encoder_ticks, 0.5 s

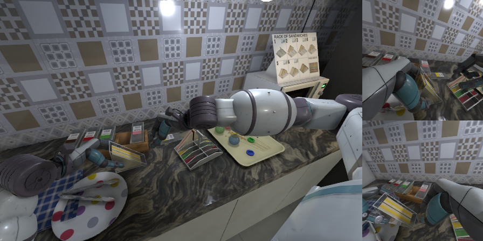R joints 82 77 -68 137 48 -53 98, 594 -201 198, 16 56 -81, 97 -26 0, 6, tips 21 39 154, 24 76 155, 9 54 92. L joints 51 27 -33 120 51 -70 57, 625 -65 157, -16 -70 -69, -98 21 1, 52, tips 22 -23 153, 30 -95 155, 6 -96 154. Torso joints 500. Base. Head -34 35. Camera 175 -49 596, 68 -46 -57, -56 -83 0
2980,2922,1280,3602,2589,1448,3158,6,21,39,154,24,76,155,9,54,92,2631,2352,1674,3418,2631,1256,2699,52,22,-23,153,30,-95,155,6,-96,154,500,0,0,2048,1658,2444

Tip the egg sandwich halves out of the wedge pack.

2983,2921,1275,3603,2591,1449,3157,1,22,50,151,25,67,152,9,55,92,2630,2352,1674,3418,2631,1256,2699,37,25,-61,142,29,-69,149,6,-84,151,501,0,0,2048,1658,2444
